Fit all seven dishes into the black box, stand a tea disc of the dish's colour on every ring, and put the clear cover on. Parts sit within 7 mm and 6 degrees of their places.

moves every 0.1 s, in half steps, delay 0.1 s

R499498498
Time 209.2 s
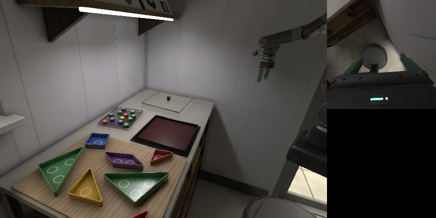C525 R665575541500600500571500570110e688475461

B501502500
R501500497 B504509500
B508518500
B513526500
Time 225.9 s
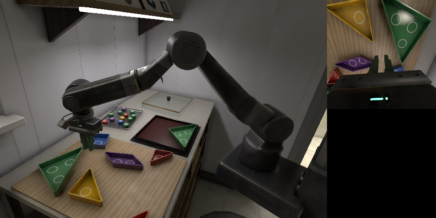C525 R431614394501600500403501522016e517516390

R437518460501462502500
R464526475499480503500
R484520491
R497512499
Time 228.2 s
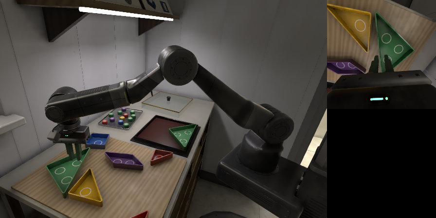C525 R426619385500600500400500498016e512525384

R504506499
R502504499
hold
hold
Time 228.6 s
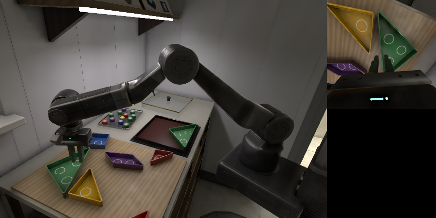C525 R427621385501600500400501498016e512525384

hold
R502518499
R504536499
R504538499500502500500
R502528499
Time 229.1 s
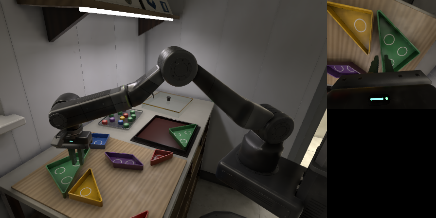C525 R427626385501600500400501499016e510528384

R503514501
hold
hold
R502498499
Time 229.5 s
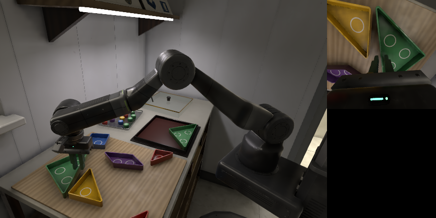C525 R427629385501600500400501499016e510529384

R502498499501500502484
hold
hold
hold
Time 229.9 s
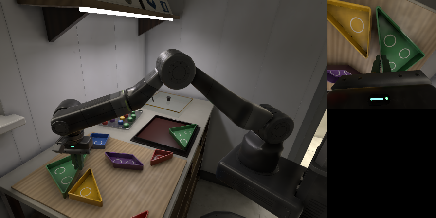C525 R427629385500600500400500499003e510529384

R502494499
R502474499
R507446502500502500500
R527426516500518500500
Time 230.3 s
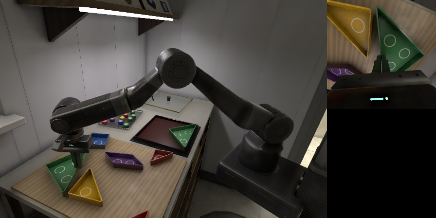C525 R427624385500600500400500500003e512526384

R550424533498538501500
R569446546498552501500
R582474552500560500500
R587492554502564499500
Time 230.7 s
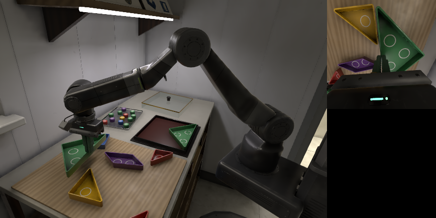C525 R440613394500600499407500536003e522510390

R587494556502566499500
R587496556500566500500
R587496556500566500500
R587496556500566500500
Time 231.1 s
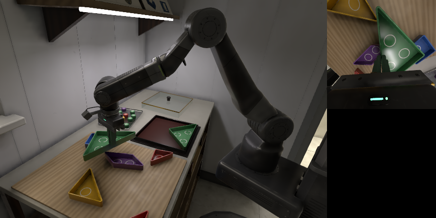C525 R459613407500600499436501577003e532499396

R587496554502566499500
R587496554502564499500
R586496557500564500500
R587498556500566500500
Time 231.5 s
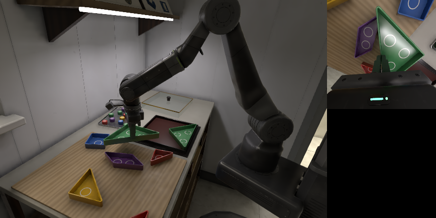C525 R478613420500600499481501598003e543490402

R587498554502566499500
R587504554502562499500
R582510552502558499500
R561520540500540500500
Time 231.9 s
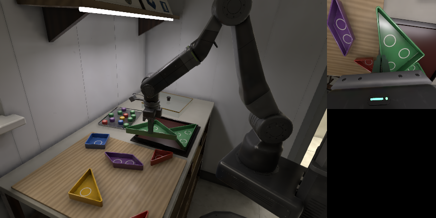C525 R496615432500600500529501596003e551485408

R538528525500520500500
R518524510502508499500
R505514502
R502506499
